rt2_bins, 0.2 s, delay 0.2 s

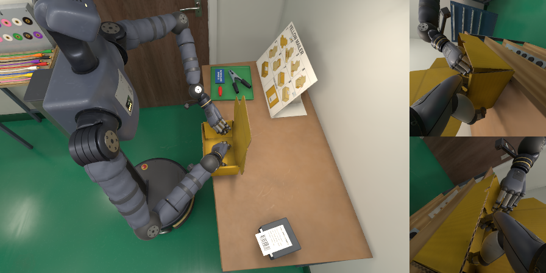R 461 -87 867, 45 0 -89, 5 100 2, 66, tips 13 8 124, 19 88 125, 4 89 125, -13 90 121, -27 92 108. L 482 71 901, 68 -4 -73, 5 100 -1, 44, tips 15 -25 124, 21 -87 125, 4 -80 125, -12 -68 122, -28 -90 109. Base. Camera 361 -575 1901, 2 51 -86, 99 -10 -4

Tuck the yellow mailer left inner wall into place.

0 128 128 128 128 128 128 75 128 128 128 128 128 128 128 128 128 128 128 128 128 128 128 129 129 128 128 128 128 150 128 127 128 128 128 128 128 128 128 128 128 128 128 128 128 128 128 128
